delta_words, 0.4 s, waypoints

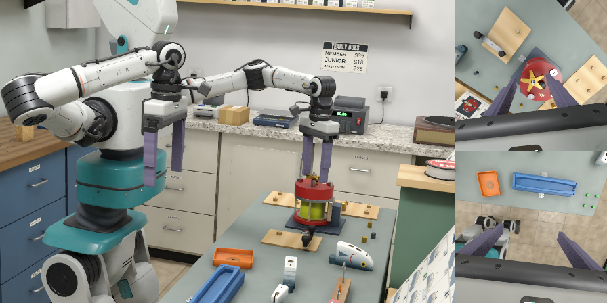R -119 383 1358, 0 100 0, -33 0 -94, 128. L 282 490 1806, 0 100 0, -50 0 86, 71. Base. Camera 654, 1 23 97, 100 -5 0

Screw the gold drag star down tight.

R up 1 away 1 tipaway 0 L right 2 away 4 ccw 50 B500500500
